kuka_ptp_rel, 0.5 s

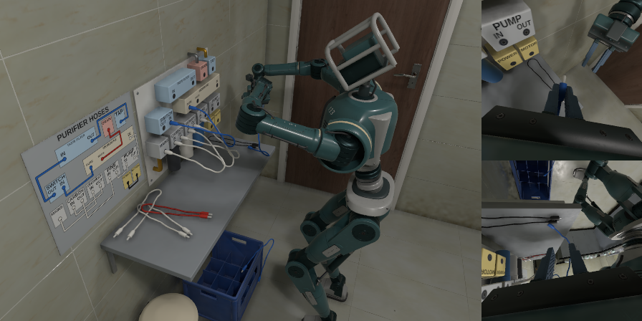R joints 95 47 -104 63 145 -91 81, 508 -245 992, -28 69 -67, -93 -36 2, 28. L joints 105 16 -94 99 78 -54 41, 496 -102 1067, 43 -50 -75, -76 -65 -1, 13. Torso joints 375. Base. Camera -28 1268 1763, 32 -77 -56, -92 -39 1

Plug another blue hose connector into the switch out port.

L: PTP_REL {A1 6.20, A2 -2.87, A3 -0.09, A4 -1.29, A5 -3.66, A6 -7.21, A7 17.39}
L: GRIP(0.0)
